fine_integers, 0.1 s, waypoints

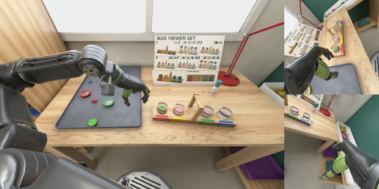R 194 -467 919, 0 0 -100, 99 -14 0, 96, tips 15 -12 123, 21 106 124, 4 106 125, -13 107 122, -28 104 102. L 358 148 864, 2 -1 -100, -64 76 -2, 53, tips 15 -13 125, 24 -80 126, 6 -81 125, -10 -41 66, -22 -39 59. Base. Head 20 45. Camera 96 27 1191, 67 24 -71, 34 -94 0
19429,-46685,91885,-23732,-20570,-69,9600,1496,-1208,12305,2111,10569,12422,396,10636,12531,-1253,10672,12161,-2814,10438,10222,35756,14783,86375,-10753,29414,-285,5261,1479,-1290,12474,2394,-8022,12560,594,-8081,12526,-996,-4054,6583,-2164,-3884,5938,0,0,0,3475,7834

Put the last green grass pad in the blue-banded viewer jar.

19428,-46690,91878,-23728,-20552,-20,9600,1492,-1200,12307,2112,10562,12425,393,10631,12533,-1256,10665,12164,-2816,10434,10224,33761,18405,85215,-10968,29418,-178,5363,1486,-1298,12476,2392,-8032,12559,592,-8085,12522,-999,-4060,6591,-2143,-3874,5937,3,-15,9,3364,7878
